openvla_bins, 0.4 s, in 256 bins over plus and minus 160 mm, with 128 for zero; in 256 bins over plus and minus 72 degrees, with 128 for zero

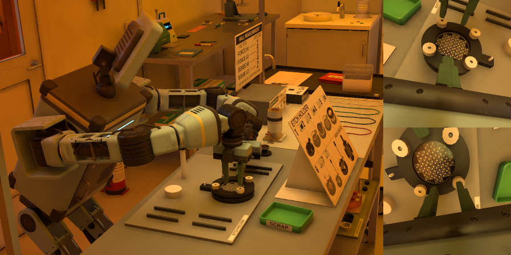R 130 164 1735, 5 94 34, 91 10 -40, 35. L 159 153 1837, -21 80 -56, -95 -5 29, 0. Base. Camera 832, -5 -94 -34

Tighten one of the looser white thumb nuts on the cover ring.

116 125 133 124 49 100 82 128 128 128 128 128 128 0 128 128 128
